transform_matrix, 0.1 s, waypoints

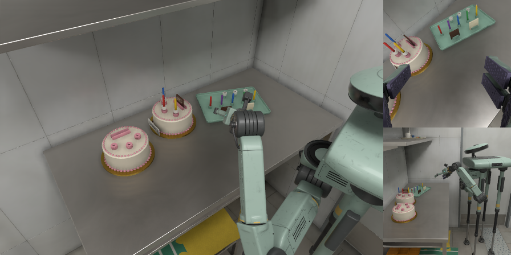R 538 52 289, 54 -62 -56, -83 -48 -27, 103. Base. Camera 174 712 897, 48 -57 -67, -77 -64 0
matrix: 0.106 -0.833 0.544 0.538 -0.617 -0.484 -0.621 0.052 0.780 -0.270 -0.565 0.289; gripper: 0.103
base: 0.000 0.000 0.000

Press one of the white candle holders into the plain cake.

matrix: 0.297 -0.745 0.597 0.638 -0.582 -0.637 -0.505 -0.041 0.757 -0.198 -0.623 0.242; gripper: 0.038
base: -0.001 0.000 0.000
